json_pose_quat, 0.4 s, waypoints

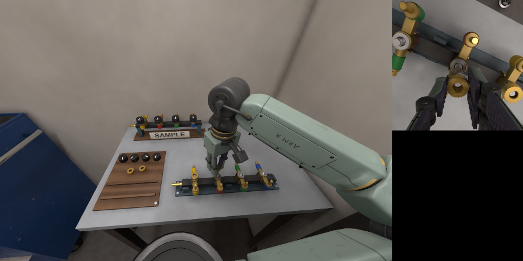R 461 -168 100, 0 0 -100, -20 98 0, 24. Base. Camera 237 -26 469, 73 -23 -64, -30 -95 0
{"arm": {"position": [0.461, -0.168, 0.100], "rotation": [0.001, -0.099, 0.995, 0.002], "gripper": 0.024}, "base": [0.000, 0.000, 0.000]}

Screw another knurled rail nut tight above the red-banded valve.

{"arm": {"position": [0.450, -0.169, 0.096], "gripper": 0.018}}
